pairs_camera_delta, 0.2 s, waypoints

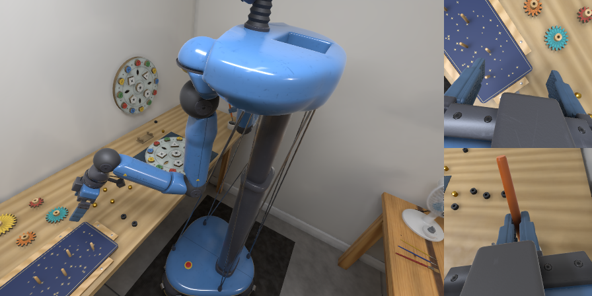R 62 -265 1579, -88 15 45, 30 -54 78, 11. L -492 195 769, -62 71 34, -30 -62 73, 94. Base. Camera 880, 15 -78 -61

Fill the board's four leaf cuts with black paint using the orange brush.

R: position x=+2 y=+0 z=+2 rotation rx=-0.1 ry=+0.4 rz=+0.3 grip=-10 | L: position x=-1 y=+0 z=+0 | base forward=+0 left=+0 turn_left=+0.0
